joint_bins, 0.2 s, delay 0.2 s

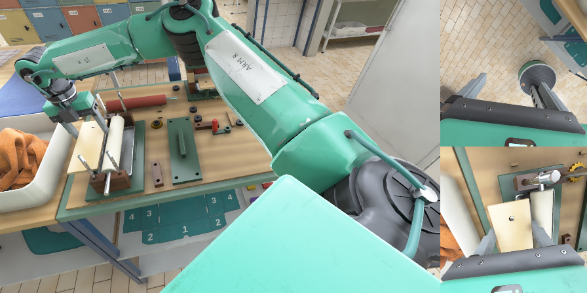R joints 103 13 -117 64 -69 81 75, 716 -98 88, -6 -9 -99, -50 -86 11, 71. L joints -5 115 20 111 119 -94 28, 442 455 300, 0 0 -100, 0 -100 0, 110. Torso joints 628. Base. Head -44 47. Camera 113 -53 533, 49 -47 -73, -69 -72 0

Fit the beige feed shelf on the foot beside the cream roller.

127 127 128 127 128 128 127 200 128 128 128 128 128 128 128 255 128 128 128 128 128 128
